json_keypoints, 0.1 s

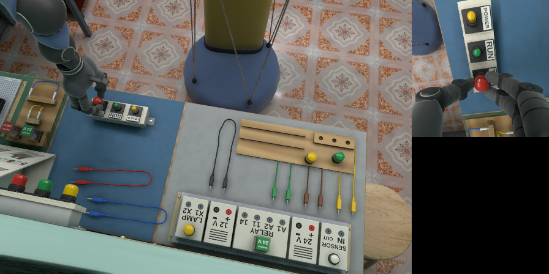R 602 -405 84, 0 0 -100, 95 -30 0, 16, tips 0 -21 177, 15 18 178, -15 18 178. Base. Camera 1008 -26 949, -34 -5 -94, -9 100 -2
{"arm": {"points": [602.6, -405.4, 203.9, 585.2, -399.9, 83.9, 619.5, -410.7, 83.8], "thumb": [0.0, -20.5, 177.0], "index": [15.2, 17.8, 177.8], "middle": [-15.2, 17.9, 177.6]}, "base": [0.0, 0.0, 0.000]}

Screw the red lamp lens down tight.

{"arm": {"points": [603.4, -405.3, 205.1, 584.8, -399.1, 85.1, 621.3, -411.4, 85.1], "thumb": [0.0, -22.0, 177.0], "index": [15.2, 20.4, 177.8], "middle": [-15.2, 20.5, 177.7]}}
